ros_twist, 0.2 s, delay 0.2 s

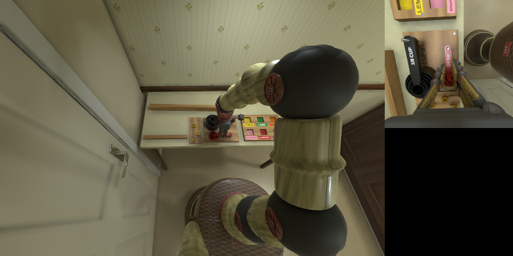R 439 66 65, 0 -11 -99, -99 -11 1, 17. Camera 40 199 866, 46 4 -89, 10 -100 0

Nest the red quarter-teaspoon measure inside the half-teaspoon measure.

twist: {linear: {x: -0.002, y: -0.001, z: 0.000}, angular: {x: 0.00, y: 0.02, z: 0.00}}
gripper: {position: 0.028}
